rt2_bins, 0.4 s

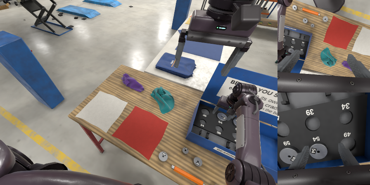R 631 -314 131, 4 -1 -100, 29 96 0, 66. L 441 -54 550, 0 0 -100, 0 100 0, 110. Base. Head 17 49. Camera 132 20 758, 63 20 -75, 30 -96 0

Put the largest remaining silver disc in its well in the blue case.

0 80 177 135 126 123 82 102 128 128 128 128 128 128 0 128 128 128 128 128
